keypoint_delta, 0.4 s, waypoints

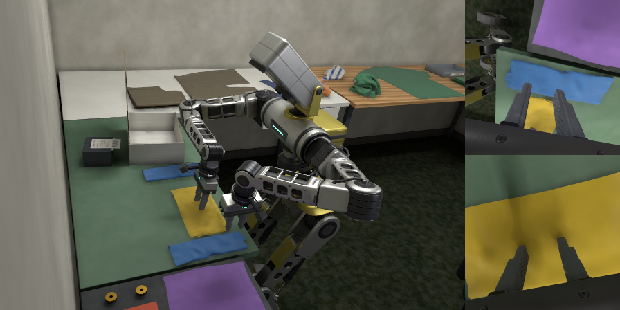R -20 863 1131, -13 99 -5, -38 0 92, 41. L 93 761 901, -7 98 16, -93 0 -38, 31. Base. Camera 895, 6 50 86, 99 -11 0

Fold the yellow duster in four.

R501515500500500500500500500 L500500500501500501501500501 B500500500
